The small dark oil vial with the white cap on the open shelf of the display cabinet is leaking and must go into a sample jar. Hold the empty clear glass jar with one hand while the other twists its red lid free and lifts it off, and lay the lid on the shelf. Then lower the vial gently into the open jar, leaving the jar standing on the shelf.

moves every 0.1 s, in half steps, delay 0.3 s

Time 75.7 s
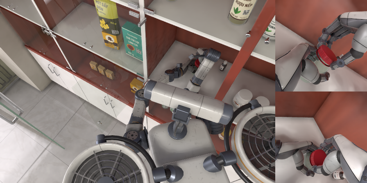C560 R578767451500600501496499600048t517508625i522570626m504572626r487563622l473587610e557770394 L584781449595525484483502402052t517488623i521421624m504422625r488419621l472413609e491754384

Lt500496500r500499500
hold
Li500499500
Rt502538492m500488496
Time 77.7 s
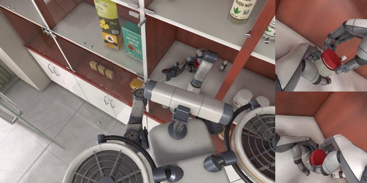C560 R577767450505600503497497600048t520508624i521571626m504571626r487562622l473587610e559773393 L580781450596524483483500402064t515501624i521422625m504422625r488421622l473421609e488754385

Lt500491501i500503499m500502499r500501500
Lt501476500i500509498m500505498r500503499
Lt502463497i500516496m500509497r500505499l500502500
Rt499528496i500483496m501490497r500498499 Lt502460496i500518496m500510498r500505499
R502504494497498503500t499510500i500494499m500497499r500499500l500501500e487494502 Ll500503500
R501504490496498505500t500499500i500501500m500501500r500501500e474486502 Lm501511497r500506499
R500504487494500506500t500497500i499503500m500503500r500503500l500503499e465480503
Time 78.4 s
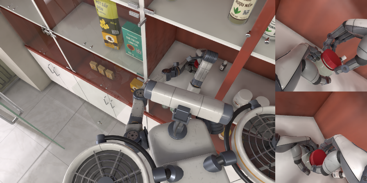C560 R577767450505600503497497600048t520508624i521571626m504571626r487562622l473587610e559773393 L580781450596524483482500402059t515499624i521426625m504425625r487423622l472427609e488754385

R500506487494500506500t499494500i499503500m500504500r500505500l500505498e467478504 Lm500510497
R499506489494500504500t498489499i500516499m500516499r499524499l500510496e478488501
R500506494495504503500t496496500i500517499m501515499r500525499l501507497e494498498
R500500500497522501500t496502500i500514498m501514498r501518499l500504498e504508495 L499500504
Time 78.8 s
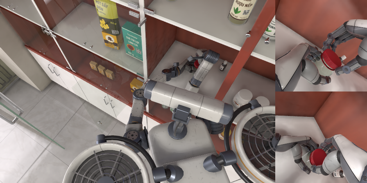C560 R578767449502600502497498600053t520507625i521576626m503575626r487565622l472588610e554771393 L580781450596524483482501402058t515498624i521426625m504425625r487423622l472427609e488754385

R499492502500542500500i500502499m501503499l500498501e513516494
R499490502500566500500i500496500m500498500r501500500l500496502e523522493 Lt499463496i499519495l501503500
R499492502500584500500m500496501e516514495
R501494504502590501500t500501500l500497501e496500499
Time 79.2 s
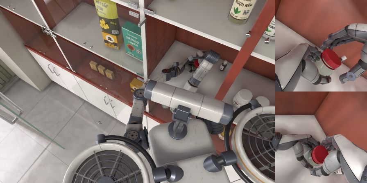C560 R578768448499600499504501600077t516500624i521594625m504592625r487590621l472597606e552770393 L580781451596524483483500402058t517498624i521426625m504425625r487424622l472428609e489754385

R501496504502590501500
R499498502500592500500e464472507 Lt498463496
R501498503500592500500e455460508
R503498503502592501500l501499501e454448512
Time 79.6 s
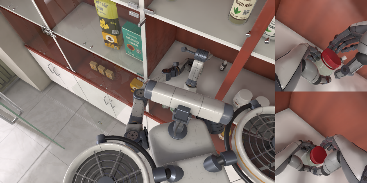C560 R578766448499600499557501582071t515503624i521590625m504590626r488590621l472592608e554772392 L580781451596524483482500402058t517498624i520426625m504425625r487424622l472428609e489754385

R504500501502592501500e457436515
R504500501500592500500l500499500e463420517 Lt497463496r501506499
R504500501500588500500e474408521
R502500501501572498500e486418516
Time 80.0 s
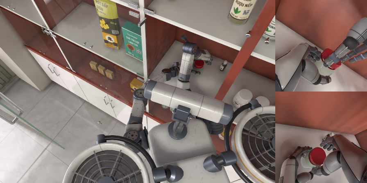C560 R578766449499600500597501526071t515504624i521590625m504590626r488590621l472592608e546764394 L580781451596524483482500402058t516498624i520426625m504425625r487424622l472428609e489754385

R500502500501552498500e496434513
R500502500500528500500
hold
hold
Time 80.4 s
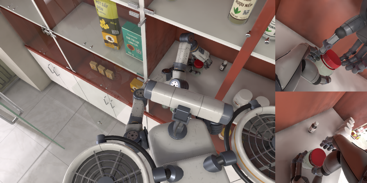C560 R578766449499600501593501464071t515504624i521590625m504590626r488590621l473588610e540746398 L580781451596524483482500402058t516498624i520426625m504425625r487424622l472428609e489754385

R502500501
Lt496463496l502503499
hold
R499502504
